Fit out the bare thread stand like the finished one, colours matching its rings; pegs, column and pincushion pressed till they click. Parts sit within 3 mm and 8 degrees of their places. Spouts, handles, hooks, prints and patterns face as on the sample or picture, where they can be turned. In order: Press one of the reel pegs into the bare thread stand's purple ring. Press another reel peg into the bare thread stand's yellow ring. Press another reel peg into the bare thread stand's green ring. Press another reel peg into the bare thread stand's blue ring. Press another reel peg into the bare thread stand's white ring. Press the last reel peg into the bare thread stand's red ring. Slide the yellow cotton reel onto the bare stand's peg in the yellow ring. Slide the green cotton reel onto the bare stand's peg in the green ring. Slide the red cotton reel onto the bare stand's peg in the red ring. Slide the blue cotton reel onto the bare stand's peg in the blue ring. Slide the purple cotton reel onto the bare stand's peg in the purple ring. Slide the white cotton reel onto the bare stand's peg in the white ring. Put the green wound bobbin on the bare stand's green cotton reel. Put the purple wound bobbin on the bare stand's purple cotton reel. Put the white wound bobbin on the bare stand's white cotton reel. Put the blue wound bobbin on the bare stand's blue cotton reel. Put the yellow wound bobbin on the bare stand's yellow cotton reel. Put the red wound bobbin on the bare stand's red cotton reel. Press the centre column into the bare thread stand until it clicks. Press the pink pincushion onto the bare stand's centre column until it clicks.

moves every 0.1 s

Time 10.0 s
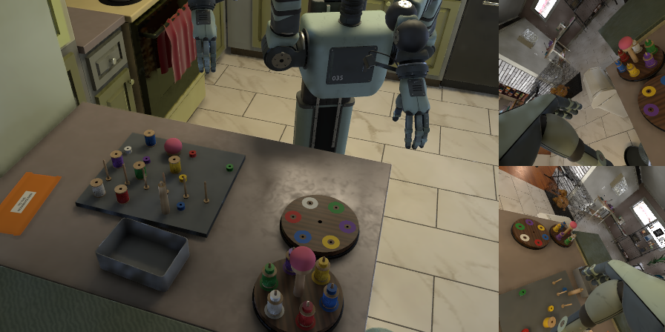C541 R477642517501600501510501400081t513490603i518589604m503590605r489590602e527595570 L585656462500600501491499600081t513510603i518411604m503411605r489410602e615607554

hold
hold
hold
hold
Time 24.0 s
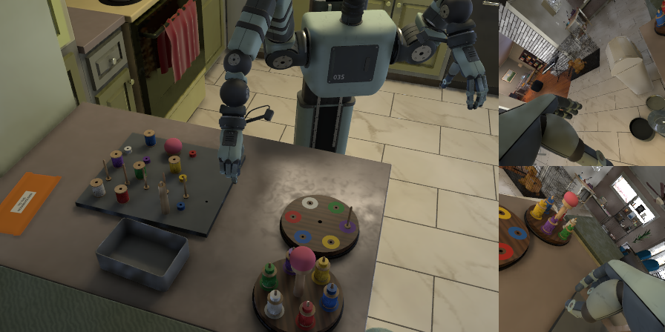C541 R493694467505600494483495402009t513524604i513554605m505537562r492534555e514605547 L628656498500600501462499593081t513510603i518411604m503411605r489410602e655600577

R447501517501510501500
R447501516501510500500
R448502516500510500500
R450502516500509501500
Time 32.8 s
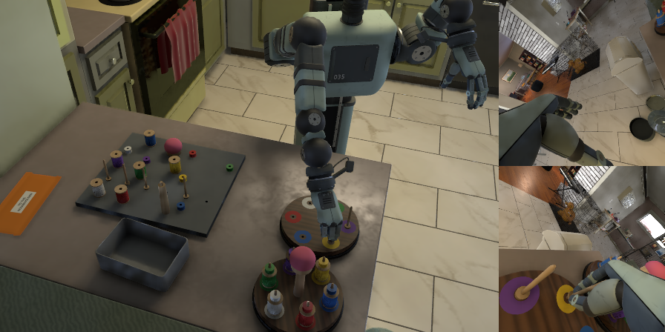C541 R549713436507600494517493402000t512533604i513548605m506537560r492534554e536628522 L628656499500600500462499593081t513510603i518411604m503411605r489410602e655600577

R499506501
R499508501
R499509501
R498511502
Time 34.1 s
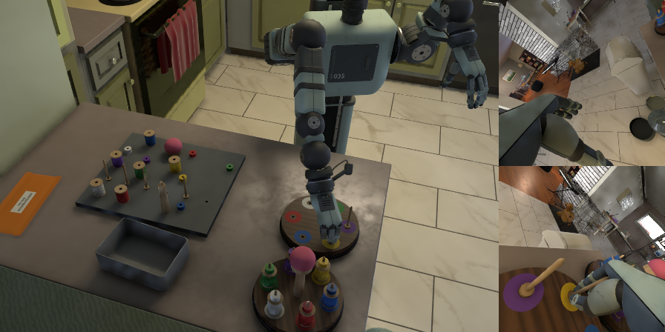C541 R549716437507599492517491402000t512534603i513549605m506537560r492534554e535630521 L628656499500600500462500593081t513510603i518411604m503411605r489410602e655600577

R499496500t501500501
R499491500t501498501i500499500
R499485501t501497500m500500502r500500501
R499476503t500494500i499506500r500500502
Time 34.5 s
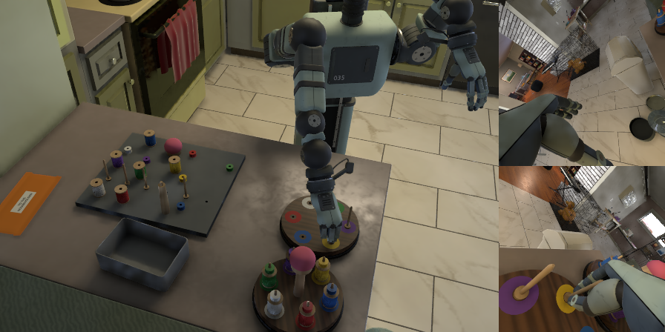C541 R549713436507600495517493402000t513531605i513548605m506537560r492534554e535628522 L628656497500600501462499593081t513510603i518411604m503411605r489410602e655600577

R500468503t500493500
R498459502500501500500
R494453503500503500500
R479459510500505500500
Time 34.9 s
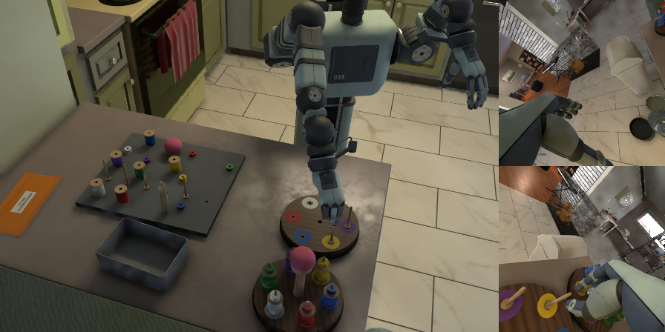C541 R548696437507600494515493401008t512525605i513553605m506537562r492534556e534619529 L628656498500600501462499593081t513510603i518411604m503411605r489410602e655600577

R464470517500508500500
R455482521501509500500 L499499502
R451490523501510500500
R451496523500512500500
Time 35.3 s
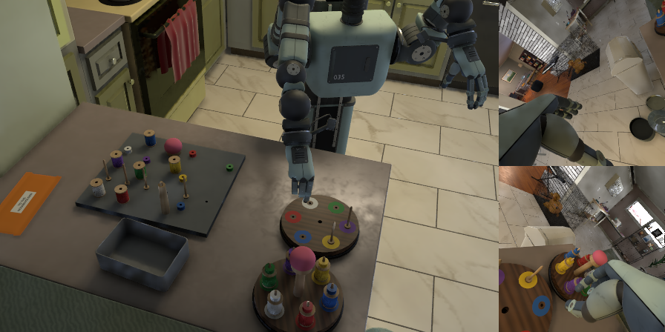C541 R530687445506600494502494400008t512524605i513554605m506537562r492534556e528610537 L628656498500600501462499593081t513510603i518411604m503411605r489410602e655600578

R451499522500512500500e490491512
R451501523501512500500e490493510
R451502523501513500500e487494509
R452503523500513500500e485495508
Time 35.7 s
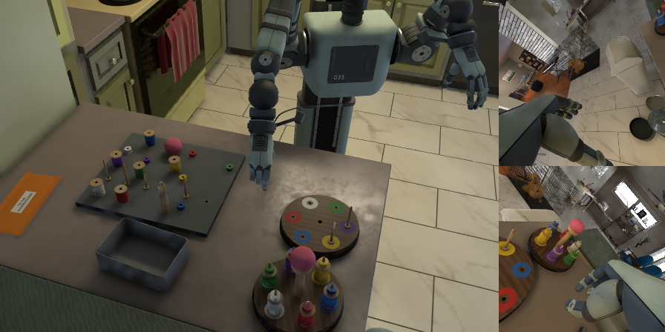C541 R508687455505600493483494402008t512524605i513554605m506537562r492534556e522606543 L628656498500600501462499593081t513510603i518411604m503411605r489410602e655600577

R451505523500513501500e485497507
R452507523501513501500
R451507523501513500500
R453508522500511500500
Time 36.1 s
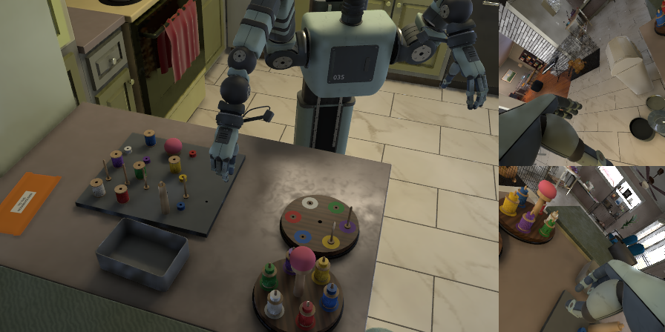C541 R486690464504600493463495407008t512524605i513554605m506537562r492534556e515605546 L628656498500600501462499593081t513510603i518411604m503411605r489410602e655600577

R454509522500511500500
R458509521500510500500
R463509518501508500500
R470509515501505501500
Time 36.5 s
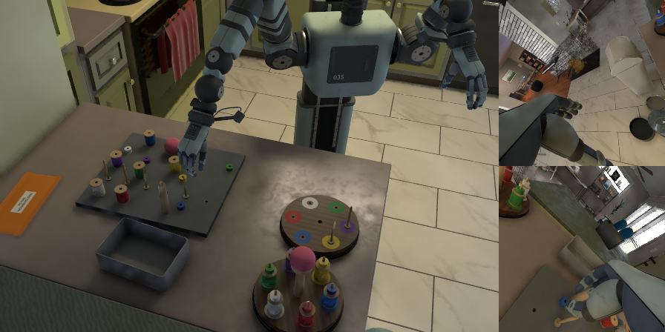C541 R467695473503600493450496413008t512524605i513554605m506537562r492534556e506606548 L628656498500600501462499593081t513510603i518411604m503411605r489410602e655600577

R477508512500504501500
R485507508
R491505506500502500500
R496502504
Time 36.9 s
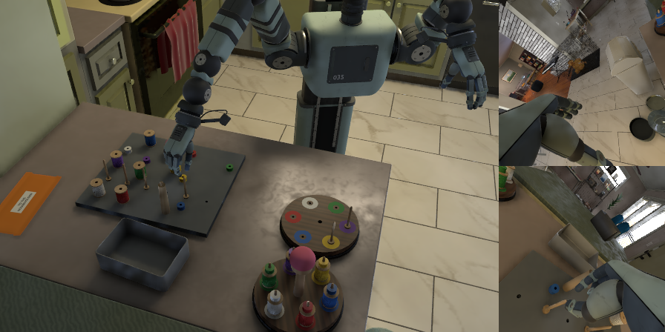C541 R459698476502600493446496416008t512524605i513554605m506537562r492534556e502608547 L627656498500600501462499593081t513510603i518411604m503411605r489410602e655600577

hold
hold
hold
hold
R502499500
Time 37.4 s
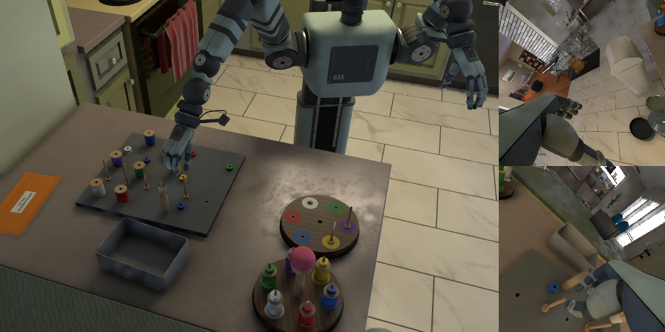C541 R459698476502600493446496416008t512524605i513554605m506537562r492534556e502608547 L628656498500600501462499593081t513510603i518411604m503411605r489410602e655600577

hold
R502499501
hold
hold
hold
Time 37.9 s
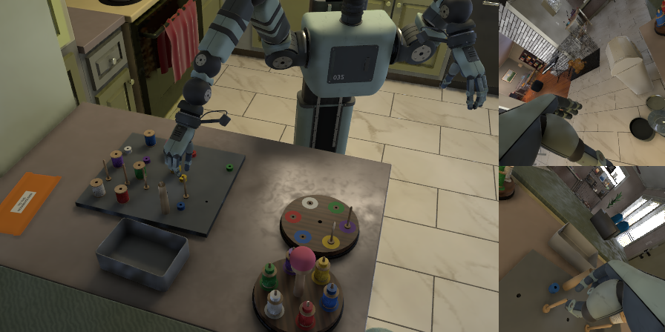C541 R459698476502600493446496416008t512524605i513554605m506537562r492534556e502608547 L628656498500600501462499593081t513510603i518411604m503411605r489410602e655600577

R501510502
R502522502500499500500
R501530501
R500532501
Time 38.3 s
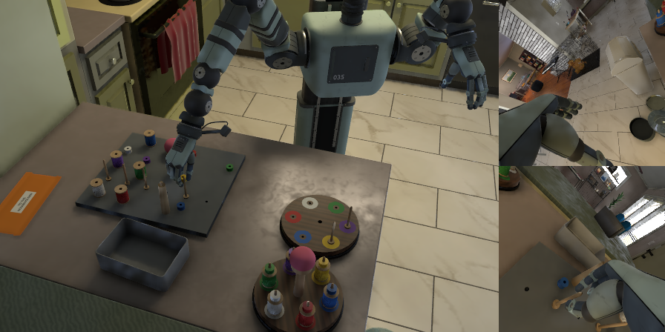C541 R460707476502600493447496415008t512524605i513554605m506537562r492534556e499611543 L628656498500600501462499593081t513510603i518411604m503411605r489410602e655600577

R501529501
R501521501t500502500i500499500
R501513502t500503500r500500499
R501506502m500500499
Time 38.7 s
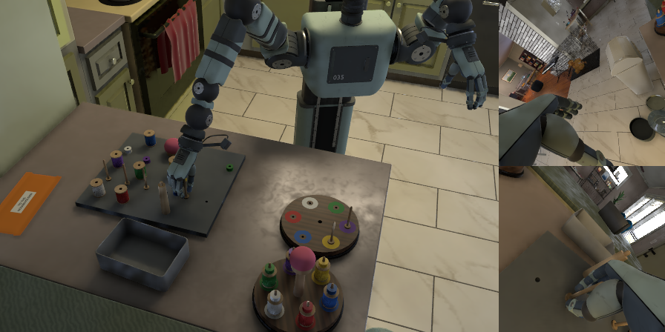C541 R460718477502600493447496415006t513526605i513553605m506537562r492534555e496616539 L627656498500600501462499593081t513510603i518411604m503411605r489410602e655600577

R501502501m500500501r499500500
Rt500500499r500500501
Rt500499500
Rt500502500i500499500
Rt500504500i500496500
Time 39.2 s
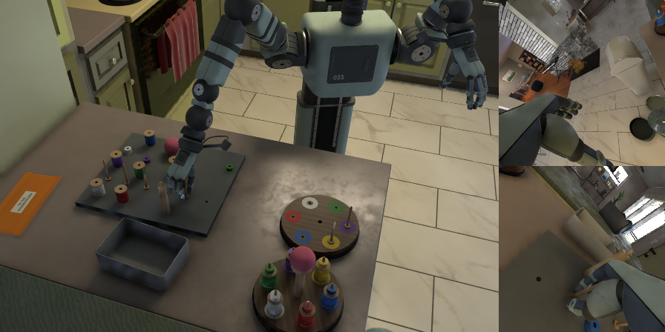C541 R460718476503600493447496415005t513527604i513553605m506537563r492534556e496617538 L628656498500600501462499593081t513510603i518411604m503411605r489410602e655600577

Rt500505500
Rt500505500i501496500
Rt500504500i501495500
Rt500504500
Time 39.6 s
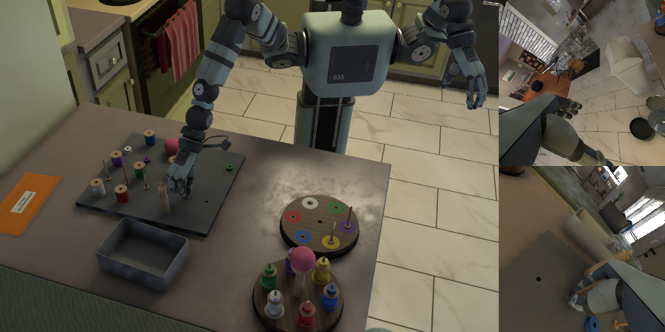C541 R460718476502600493447496415000t513532605i514548606m506537563r492534556e496617538 L628656498500600501462499593081t513510603i518411604m503411605r489410602e655600577

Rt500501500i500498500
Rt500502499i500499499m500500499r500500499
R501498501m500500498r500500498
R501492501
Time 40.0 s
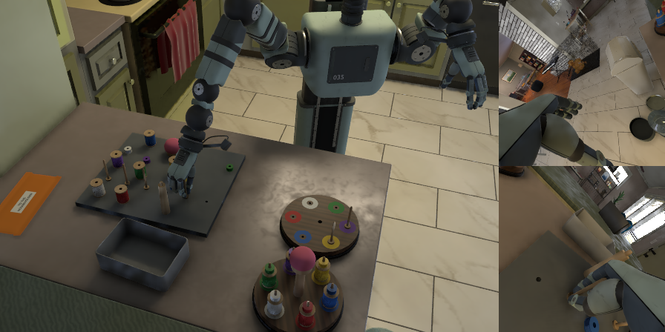C541 R460717476503600493447496415000t513532604i514548605m506537562r492534555e496617538 L627656498500600501462499593081t513510603i518411604m503411605r489410602e655600577

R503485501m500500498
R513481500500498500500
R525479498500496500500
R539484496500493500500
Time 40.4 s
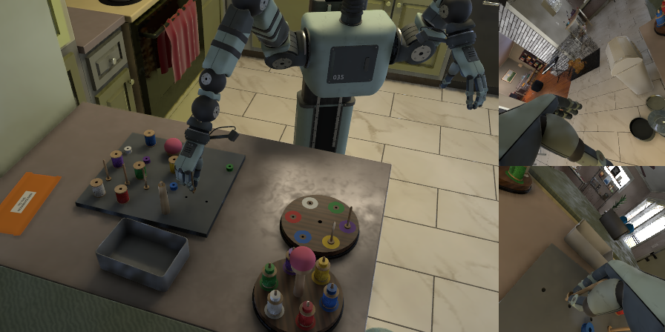C541 R467710475503600493451496413000t513532604i514548605m506537560r492534554e501612541 L627656498500600501462499593081t513510603i518411604m503411605r489410602e655600577

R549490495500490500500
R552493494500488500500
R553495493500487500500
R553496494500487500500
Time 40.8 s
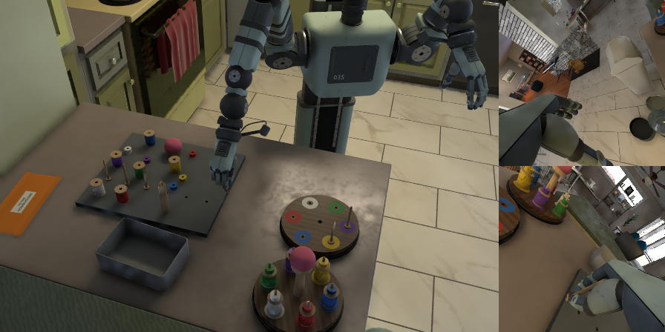C541 R487707473503600494465496406000t513532604i514548605m506537560r492534554e511608542 L628656498500600501462499593081t513510603i518411604m503411605r489410602e655600577

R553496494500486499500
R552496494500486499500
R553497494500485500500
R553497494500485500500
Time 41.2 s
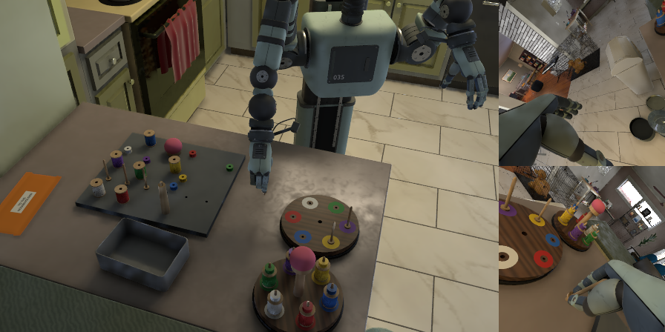C541 R514706470505600495489496401000t513532604i514548605m506537560r492534554e521607543 L628656498500600501462499593081t513510603i518411604m503411605r489410602e655600577

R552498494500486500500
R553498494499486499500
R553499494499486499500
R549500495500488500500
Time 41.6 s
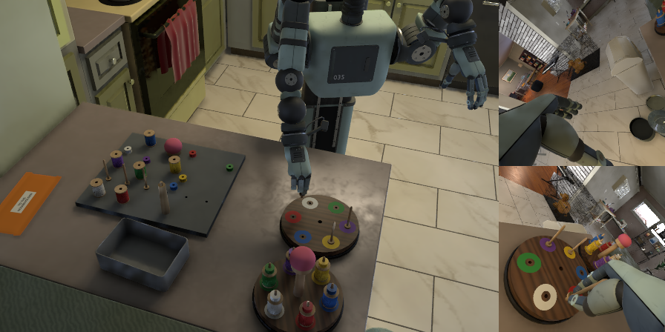C541 R535706467506600496508495400000t513532604i514548605m506537560r492534554e530607542 L628656498500600501462499593081t513510603i518411604m503411605r489410602e655600577

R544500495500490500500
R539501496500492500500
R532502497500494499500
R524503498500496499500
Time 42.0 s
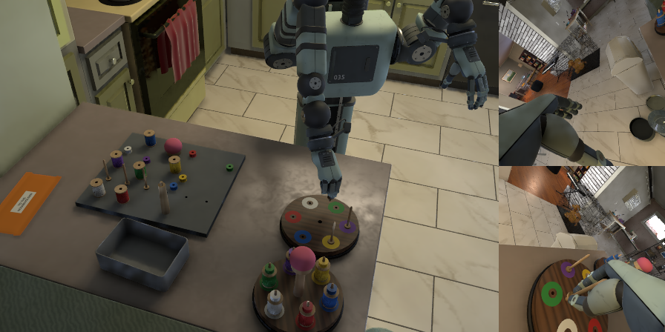C541 R553707465507600497522496402000t513532604i514548605m506537560r492534554e537610540 L628656498500600501462499593081t513510603i518411604m503411605r489410602e655600577

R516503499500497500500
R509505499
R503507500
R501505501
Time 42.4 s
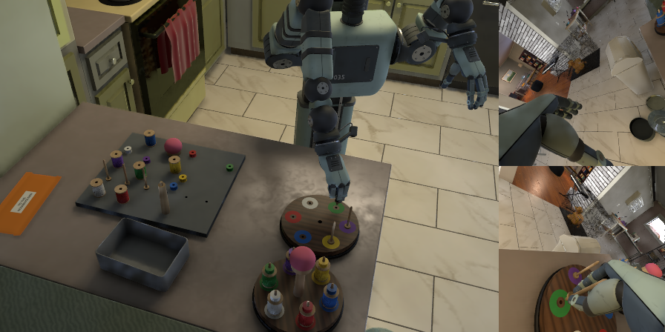C541 R557709464506600497523496403000t513532604i514548605m506537560r492534554e540612538 L628656498500600501462499593081t513510603i518411604m503411605r489410602e655600577

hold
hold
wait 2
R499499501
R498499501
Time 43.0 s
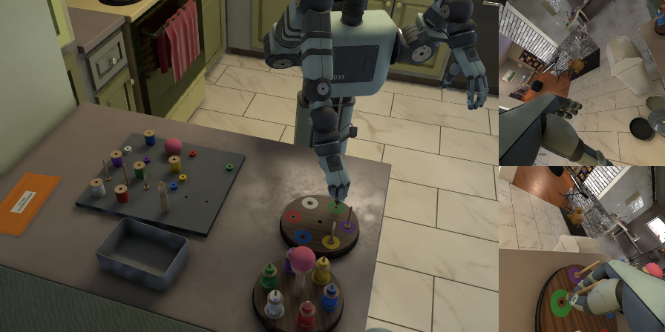C541 R557709465506600497523496403000t513532604i514548605m506537560r492534554e540612538 L628656498500600501462499593081t513510603i518411604m503411605r489410602e655600577

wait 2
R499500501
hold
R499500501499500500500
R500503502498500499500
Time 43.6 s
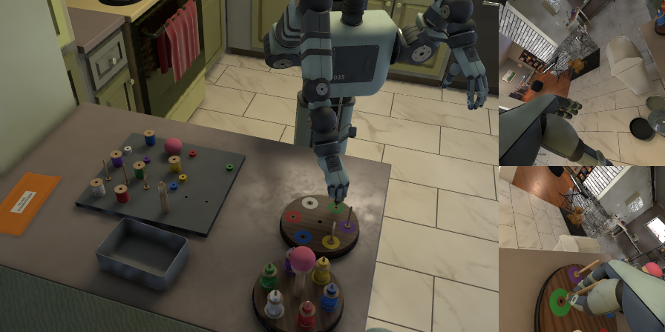C541 R556710464506600497523495403000t513532604i514548605m506537560r492534554e539612538 L628656498500600501462499593081t513510603i518411604m503411605r489410602e655600577

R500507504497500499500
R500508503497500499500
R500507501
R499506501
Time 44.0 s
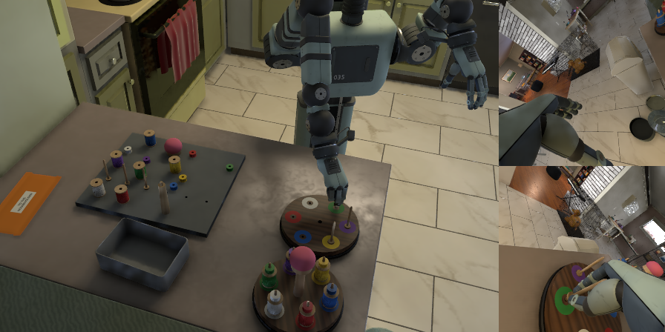C541 R557713465508599493523492403000t513532604i514548605m506537560r492534554e540613536 L628656498500600501462499593081t513510603i518411604m503411605r489410602e655600577

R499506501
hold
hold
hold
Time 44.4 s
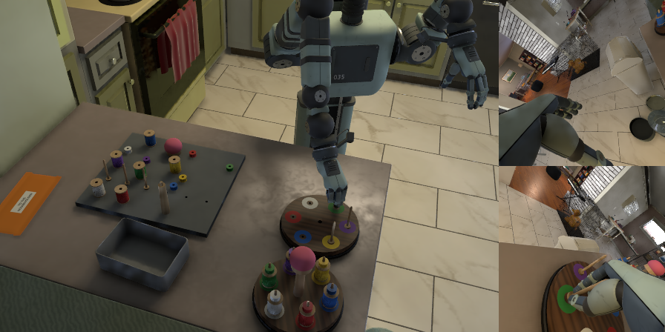C541 R557714465508599493523492403000t513532604i514548605m506537560r492534554e540614535 L628656498500600501462499593081t513510603i518411604m503411605r489410602e655600577

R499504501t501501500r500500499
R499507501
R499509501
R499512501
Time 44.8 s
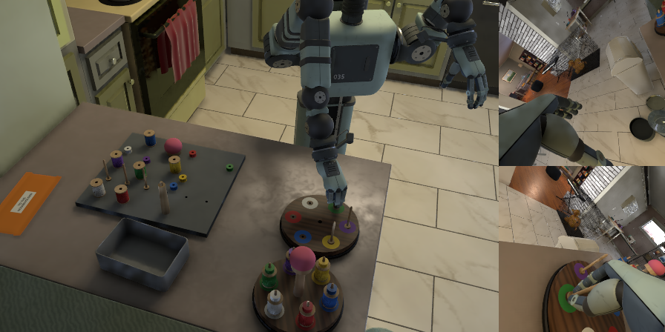C541 R557715465508599493523491403000t513532604i514548605m506537560r492534553e540615534 L628656499500600500462499593081t513510603i518411604m503411605r489410602e655600577

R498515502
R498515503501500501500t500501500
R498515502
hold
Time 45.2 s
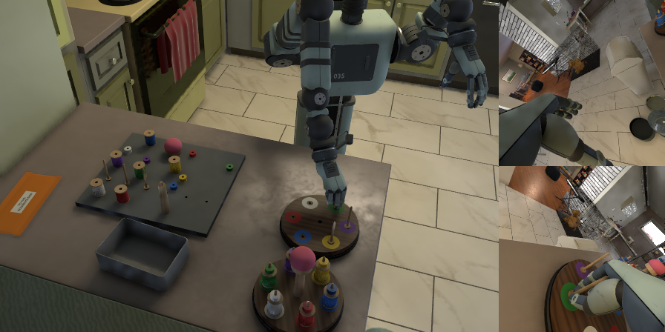C541 R556716466508599492523490403000t513534604i513549605m506537560r492534553e540615534 L628656499500600500462500593081t513510603i518411604m503411605r489410602e655600577

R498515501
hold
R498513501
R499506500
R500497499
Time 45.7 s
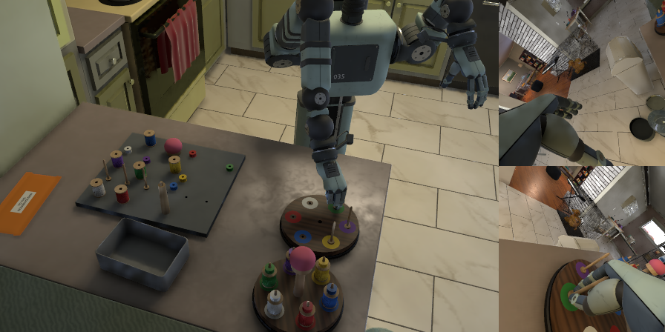C541 R557716465507599493523492403000t513534604i513549605m506537560r492534553e540615534 L628656498500600501462499593081t513510603i518411604m503411605r489410602e655600577

R500491499t500497500i500499499r500500501
R500486501t500498500i499500500m500500501r500500502
R500477503t499495500i499505501m500500502e501490511
R499471503t499494500i499506501e500487515
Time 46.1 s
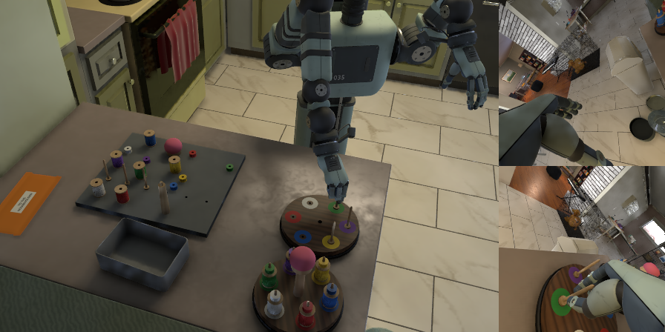C541 R557710465507600493523492403001t513530604i513549605m506537561r492534555e540612538 L628656498500600501462499593081t513510603i518411604m503411605r489410602e655600577

R498461502t500494500r500500501e497484520
R493455501500501500500t500497500
R478461504500504500500
R462471507500506500500
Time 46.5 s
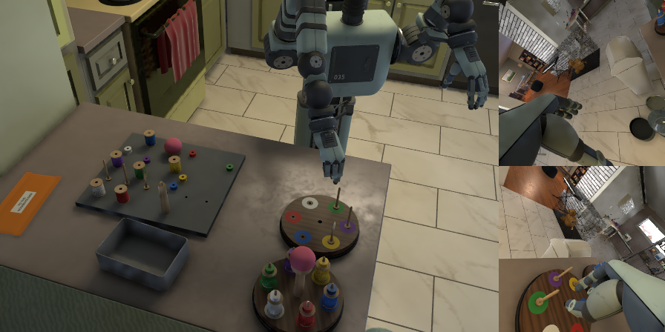C541 R552693466507600493521492403008t512524605i513553606m506537562r492534556e537604548 L628656498500600501462499593081t513510603i518411604m503411605r489410602e655600577

R452480509501506499500
R450486509501507499500
R449489509500508500500
R450491509500508501500
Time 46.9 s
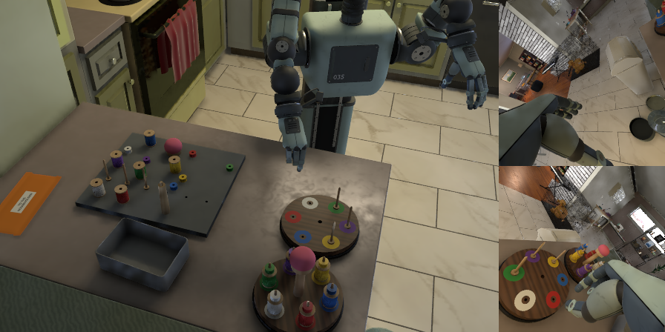C541 R528685470507599493509492401008t512524605i513554606m506537562r492534556e526600555 L628656498500600501462499593081t513510603i518411604m503411605r489410602e655600577

R449493510501509501500
R448494510501510500500
R449495510500510500500
R448497510500510500500
